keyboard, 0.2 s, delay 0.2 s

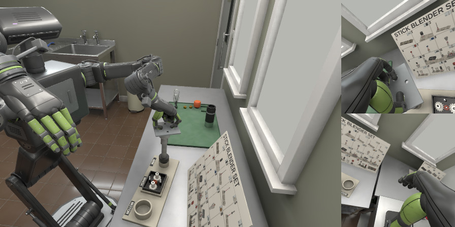R -246 279 357, 0 100 0, 92 0 -39, 96, tips 15 -12 123, 21 106 124, 4 106 125, -13 107 122, -28 104 102. L -1 456 647, 1 100 -2, -97 0 -24, 16, tips 16 -25 107, 17 -68 108, 6 -45 63, -10 -42 56, -22 -42 51. Base. Camera 721, 2 51 86, 100 -3 0

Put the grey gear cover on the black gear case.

L> a12 f33 s15 q8 x15 thumb 0 -1 -1 index 0 2 -1
